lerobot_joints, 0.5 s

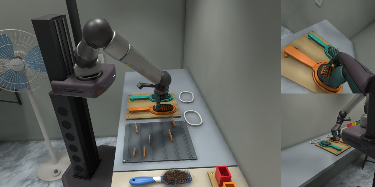R joints 48 61 50 109 -15 42 -104, 410 44 35, 0 0 -100, -27 96 0, 19, tips 15 23 125, 15 70 125, 7 44 67, -10 41 60, -22 40 54. Torso joints 688. Base. Camera 604 -876 647, -26 83 -49, 96 27 -6
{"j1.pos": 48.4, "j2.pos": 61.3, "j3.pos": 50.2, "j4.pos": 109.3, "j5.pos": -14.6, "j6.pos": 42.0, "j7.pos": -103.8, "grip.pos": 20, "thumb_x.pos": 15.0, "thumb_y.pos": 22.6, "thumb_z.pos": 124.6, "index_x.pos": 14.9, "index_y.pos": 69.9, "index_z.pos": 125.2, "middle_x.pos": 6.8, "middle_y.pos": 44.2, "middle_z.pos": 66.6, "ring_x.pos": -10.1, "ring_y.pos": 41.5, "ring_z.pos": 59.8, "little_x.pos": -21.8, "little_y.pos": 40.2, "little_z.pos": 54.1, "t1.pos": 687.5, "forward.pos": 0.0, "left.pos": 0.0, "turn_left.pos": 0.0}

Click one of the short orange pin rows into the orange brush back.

{"j1.pos": 49.5, "j2.pos": 59.0, "j3.pos": 51.9, "j4.pos": 109.9, "j5.pos": -13.5, "j6.pos": 43.6, "j7.pos": -103.3, "grip.pos": 28, "thumb_x.pos": 15.1, "thumb_y.pos": 16.7, "thumb_z.pos": 124.5, "index_x.pos": 14.8, "index_y.pos": 75.9, "index_z.pos": 125.1, "middle_x.pos": 6.8, "middle_y.pos": 44.4, "middle_z.pos": 65.4, "ring_x.pos": -10.3, "ring_y.pos": 40.1, "ring_z.pos": 59.2, "little_x.pos": -21.7, "little_y.pos": 41.8, "little_z.pos": 53.5, "t1.pos": 687.3, "forward.pos": 0.0, "left.pos": 0.1, "turn_left.pos": 0.0}
